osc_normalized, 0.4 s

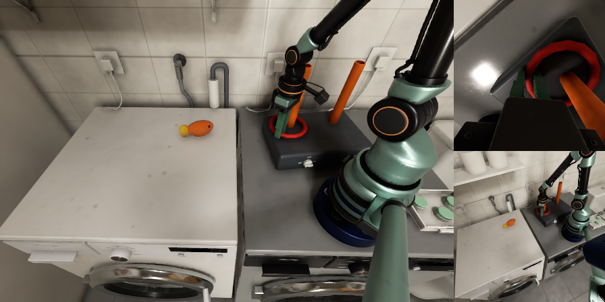R 270 -46 84, 0 0 -100, 10 -99 0, 14. Camera 38 405 507, 50 -47 -73, -69 -72 0

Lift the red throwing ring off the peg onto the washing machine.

[0.000, 0.000, 0.131, 0.000, 0.000, 0.000, 1.00]
